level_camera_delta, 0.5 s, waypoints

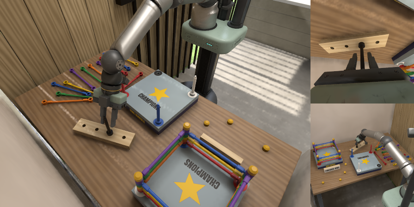R -187 563 418, -18 88 -43, 93 0 -38, 32. Base. Camera 654, -2 74 67, 100 2 0

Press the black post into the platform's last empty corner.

R496520490500500500500 B500500500
